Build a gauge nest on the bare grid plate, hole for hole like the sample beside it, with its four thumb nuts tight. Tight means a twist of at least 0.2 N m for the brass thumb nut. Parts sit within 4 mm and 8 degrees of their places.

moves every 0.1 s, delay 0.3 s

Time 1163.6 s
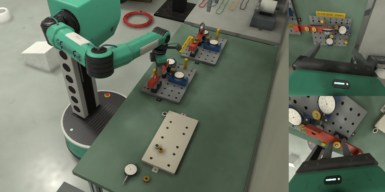C545 R518732521499600500531500405031e458660452 L599694624500600500554500584110e544665695

R498499499500447500500e500503499
R498500500501447500500
R499500500501448500500
R499499499500448500500e501501501
R499498499500447499500
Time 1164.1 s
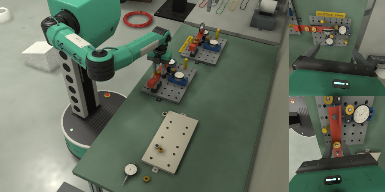C545 R518732521499600499597501477031e458663452 L599694624500600500554500584110e544665695

R498499500500447499500
R498500500500447500500
R499499500500447500500
R499499500500447500500e501501501
R499499500500447500500
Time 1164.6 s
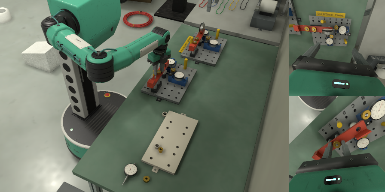C545 R518732521500600500572500570031e457664452 L599694624499600500554500584110e544665695

R499499500500451500500
R498499499500470500500
R498500499500490500500
hold
R499499500500500500482
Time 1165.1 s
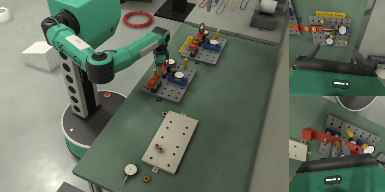C545 R518732522500600500481500598031e457666451 L599694624500600500554500584110e544665695

hold
hold
hold
R499499500500504500500
R499499500500523500500
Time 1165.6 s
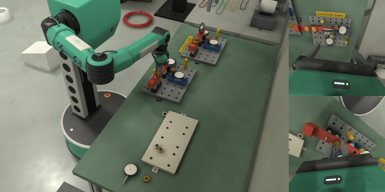C545 R518732521500600500472500596025e457666451 L599694624500600500554500584110e544665695

R499499500500544500500
R499499500500553500500e501496501
R498499500500554500500
R498499500500554500500
R499499500500554500500
